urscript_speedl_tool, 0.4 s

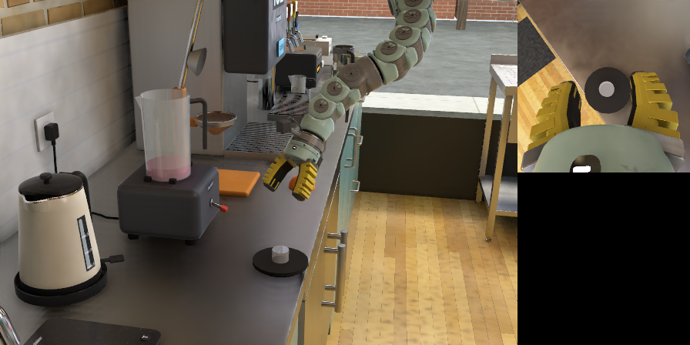R 56 491 1223, -45 74 -50, -75 -1 66, 55. Camera 663, 0 35 94, 100 0 0

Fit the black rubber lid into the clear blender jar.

speedl(in_tool([-0.060, 0.000, 0.067, 0.00, 0.00, 0.00]), a=5)
rq_move(98)
